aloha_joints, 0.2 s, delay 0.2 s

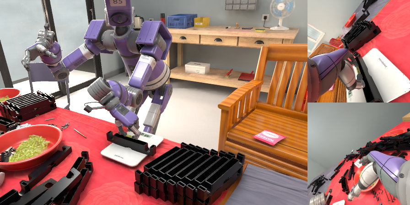R joints 76 39 -12 126 -123 75 -88, 552 -103 323, 24 89 -38, 95 -29 -9, 96, tips 15 -12 123, 21 106 124, 4 106 125, -13 107 122. L joints 75 -2 12 83 -56 -115 50, 540 350 61, -20 2 -98, -1 -100 -2, 14, tips 18 -27 106, 18 -67 108, 6 -44 66, -10 -42 59. Torso joints 303. Camera 1169 872 557, -77 -50 -40, -53 85 -3
[1.310, -0.037, 0.204, 1.452, -0.973, -2.008, 0.867, 0.14, 0.018, -0.027, 0.106, 0.018, -0.067, 0.108, 0.006, -0.044, 0.066, -0.010, -0.042, 0.059, 1.322, 0.676, -0.215, 2.193, -2.141, 1.301, -1.532, 1.00, 0.015, -0.012, 0.123, 0.021, 0.106, 0.124, 0.004, 0.106, 0.125, -0.013, 0.107, 0.122, 0.303]

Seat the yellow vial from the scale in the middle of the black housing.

[1.277, -0.030, 0.196, 1.424, -0.935, -1.978, 0.922, 0.11, 0.018, -0.029, 0.105, 0.018, -0.064, 0.106, 0.006, -0.044, 0.066, -0.010, -0.042, 0.059, 1.319, 0.677, -0.215, 2.193, -2.141, 1.299, -1.533, 1.00, 0.015, -0.012, 0.123, 0.021, 0.106, 0.124, 0.004, 0.106, 0.125, -0.013, 0.107, 0.122, 0.304]
